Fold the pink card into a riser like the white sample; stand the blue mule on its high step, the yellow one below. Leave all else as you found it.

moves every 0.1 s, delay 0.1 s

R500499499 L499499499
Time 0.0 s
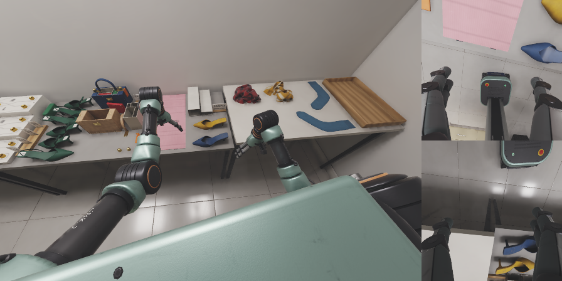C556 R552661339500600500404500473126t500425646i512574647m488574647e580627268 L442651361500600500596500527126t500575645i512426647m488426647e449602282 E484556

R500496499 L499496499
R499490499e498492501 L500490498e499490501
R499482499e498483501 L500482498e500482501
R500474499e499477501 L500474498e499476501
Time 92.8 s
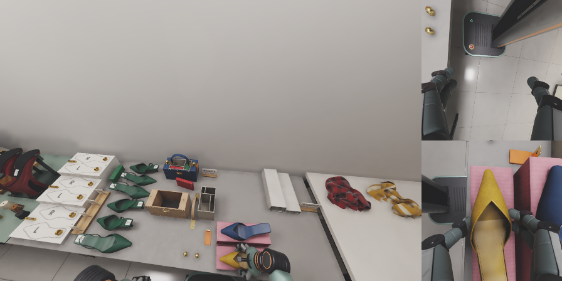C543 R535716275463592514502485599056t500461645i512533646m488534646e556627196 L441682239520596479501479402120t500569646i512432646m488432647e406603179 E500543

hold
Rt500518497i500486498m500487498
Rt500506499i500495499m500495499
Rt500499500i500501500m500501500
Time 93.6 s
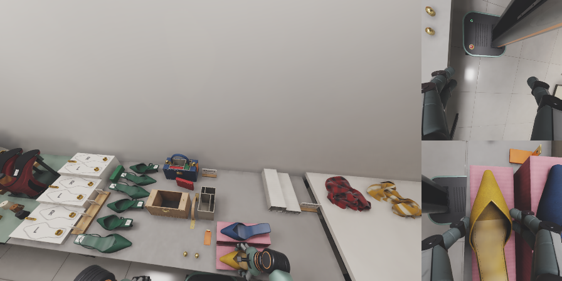C543 R535717275463592514502485599065t500456645i512537646m488538647e556627196 L441682239520596479501479402120t500569646i512432646m488432647e406603179 E500543

Rt500492500i500510500
Rt500496500m500507500
Rt500501500
hold
hold
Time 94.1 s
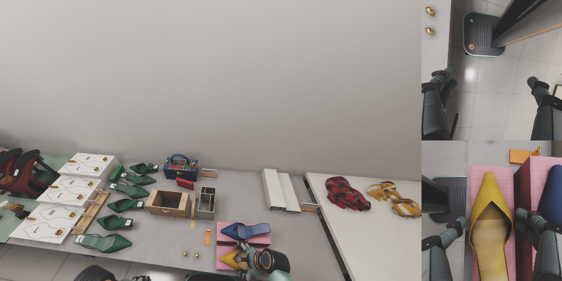C543 R535717275463592514502485599078t500451646i512547646m488547647e556627196 L441682239520596479501479402120t500569646i512432646m488432647e406603179 E500543

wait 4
R501498499
R506486498
R512473496
R516461494
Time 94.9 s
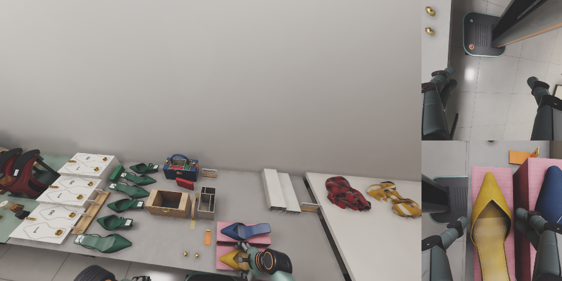C543 R537711274463592514502485599078t500452646i512547646m488547647e558626193 L441682239520596479501479402120t500569646i512432646m488432647e406603179 E500543

R519456492
R527456489500500501500
R533463486
R535473484499501503500
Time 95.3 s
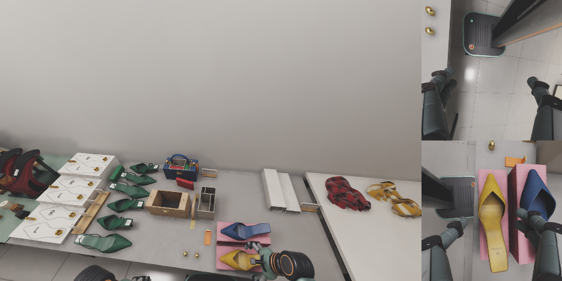C543 R545696271463592514502485599078t500452646i512547646m488547647e569622187 L441682239520596479501479402120t500569646i512432646m488432647e406603179 E500543

R534482484498501504500
R529488486498501503500
R516493493
hold
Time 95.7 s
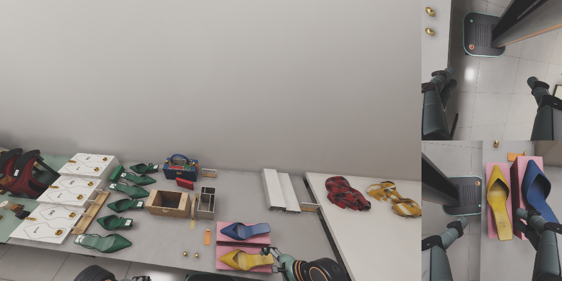C543 R557689265459590513504488599078t500452646i512547646m488547647e603605187 L440682239520596479501479402120t500569646i512432646m488432647e405603179 E500543

hold
hold
hold
hold
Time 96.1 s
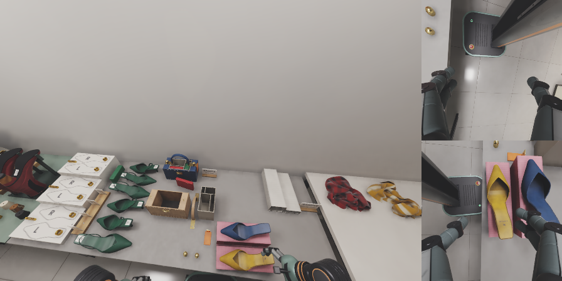C543 R558688265460591513504487599078t500452646i512547646m488547647e605605187 L441682239520596479501479402120t500569646i512432646m488432647e406603179 E500543

R502501501
hold
hold
hold
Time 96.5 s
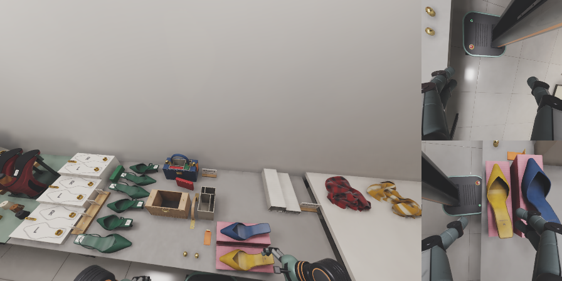C543 R558689265460591513504487599078t500452646i512547646m488547647e604605188 L440682239520596479501479402120t500569646i512432646m488432647e405603179 E500543

hold
hold
hold
hold
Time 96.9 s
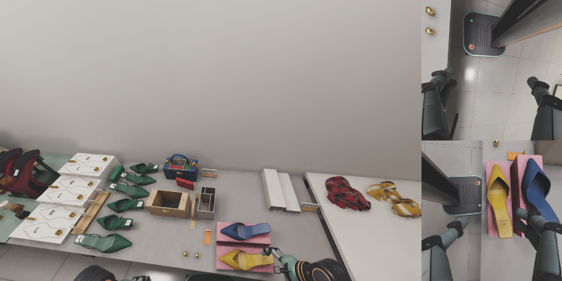C543 R558689265460591513504487599078t500452646i512547646m488547647e605605188 L440682239520596479501479402120t500569646i512432646m488432647e405603179 E500543

hold
hold
hold
hold
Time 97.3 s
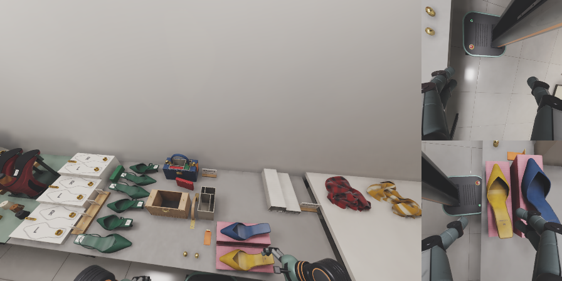C543 R558689265460591513504487599078t500452646i512547646m488547647e605605188 L440682239520596479501479402120t500569646i512432646m488432647e405603179 E500543

done
